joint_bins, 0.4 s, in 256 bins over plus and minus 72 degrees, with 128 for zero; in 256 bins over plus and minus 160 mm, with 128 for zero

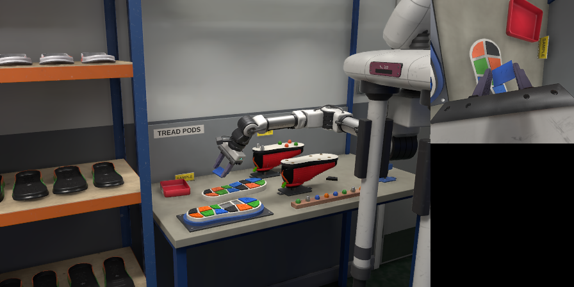R joints -3 94 -91 99 -110 67 -14, 618 514 112, 28 44 -85, 78 42 48, 46. Torso joints 625. Base. Camera -907 768 597, 96 -15 -23, -16 -99 -2

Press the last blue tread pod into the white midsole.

118 128 132 111 162 143 75 81 128 128 128 128
